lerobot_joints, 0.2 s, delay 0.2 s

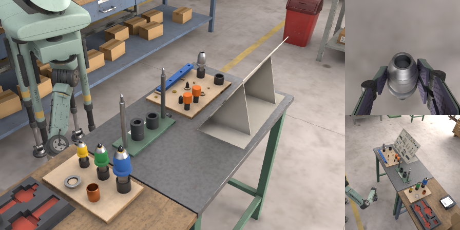R joints 44 56 -125 98 -137 77 156, 576 78 99, 3 -18 -98, -99 -15 0, 48. Torso joints 303. Base. Camera 1809 -533 1633, -64 49 -59, 60 80 2
{"j1.pos": 43.9, "j2.pos": 56.0, "j3.pos": -124.6, "j4.pos": 97.6, "j5.pos": -136.7, "j6.pos": 76.6, "j7.pos": 156.3, "grip.pos": 40, "t1.pos": 303.3, "forward.pos": 0.0, "left.pos": 0.0, "turn_left.pos": 0.0}

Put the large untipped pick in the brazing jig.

{"j1.pos": 31.9, "j2.pos": 56.3, "j3.pos": -123.0, "j4.pos": 95.8, "j5.pos": -139.2, "j6.pos": 86.8, "j7.pos": 158.2, "grip.pos": 32, "t1.pos": 303.8, "forward.pos": 0.1, "left.pos": 0.0, "turn_left.pos": 0.0}
